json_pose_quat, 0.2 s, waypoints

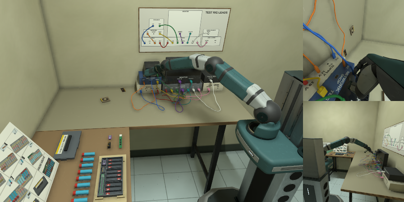R 535 -691 978, -12 -78 -61, 99 -10 -7, 0, tips 18 37 106, 19 57 106, 6 43 74. Base. Camera 696 766 1633, -10 -85 -51, -99 11 2
{"arm": {"position": [0.535, -0.691, 0.978], "rotation": [0.271, 0.655, 0.614, -0.347], "gripper": 0.000, "thumb": [0.018, 0.037, 0.106], "index": [0.019, 0.057, 0.106], "middle": [0.006, 0.043, 0.074]}, "base": [0.000, 0.000, 0.000]}

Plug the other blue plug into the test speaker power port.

{"arm": {"position": [0.533, -0.695, 0.977], "rotation": [0.271, 0.656, 0.613, -0.347], "thumb": [0.018, 0.040, 0.104], "index": [0.019, 0.054, 0.105], "middle": [0.006, 0.043, 0.071]}}
